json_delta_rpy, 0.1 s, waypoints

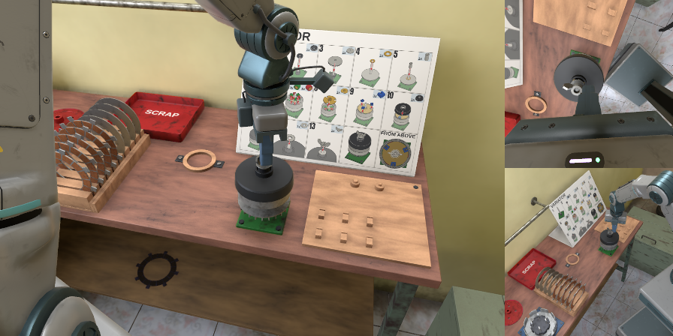R 514 71 161, 0 0 -100, -75 -66 0, 0. Camera 72 -212 578, 63 44 -64, 56 -83 -2

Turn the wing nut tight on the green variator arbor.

{"arm": {"position": {"x": -3.5, "y": 25.1, "z": 0.0}, "rotation": {"roll": -0.1, "pitch": 0.1, "yaw": -1.5}}}
